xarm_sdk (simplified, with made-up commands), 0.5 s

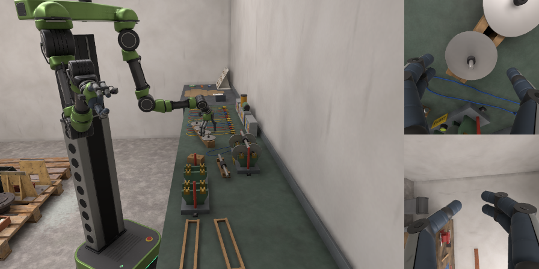R 602 -463 1410, 91 -42 -2, 2 -1 100, 30, tips 0 -24 145, 12 23 146, -12 23 146. L 408 559 957, 0 0 -100, 26 97 0, 112, tips 0 65 146, 12 -64 147, -12 -64 147. Base. Camera 1254 -1023 1600, -46 82 -35, 87 49 -2
right.set_servo_cartesian([602.5, -463.0, 1409.9, 91.4, 0.1, 65.1])
right.set_gripper_position(202)
right.move_thumb(0.0, -24.1, 145.2)
right.move_index(11.5, 23.0, 146.4)
right.move_middle(-11.5, 23.1, 146.2)
left.set_servo_cartesian([407.6, 558.5, 956.7, -179.9, 0.2, 165.1])
left.set_gripper_position(753)
left.move_thumb(0.0, 64.7, 145.7)
left.move_index(11.5, -64.1, 146.8)
left.move_middle(-11.5, -64.1, 146.9)
base.move(0.0, 0.0, 0.0)

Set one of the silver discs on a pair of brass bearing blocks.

right.set_servo_cartesian([602.5, -463.1, 1410.0, 91.4, 0.1, 65.1])
right.set_gripper_position(203)
right.move_thumb(0.0, -24.6, 145.1)
right.move_index(11.5, 23.2, 146.4)
right.move_middle(-11.5, 22.4, 146.2)
left.set_servo_cartesian([406.9, 558.0, 916.5, -180.1, 0.4, 165.1])
left.set_gripper_position(754)
left.move_thumb(0.0, 64.9, 145.6)
left.move_index(11.5, -63.6, 146.7)
left.move_middle(-11.5, -64.4, 146.8)
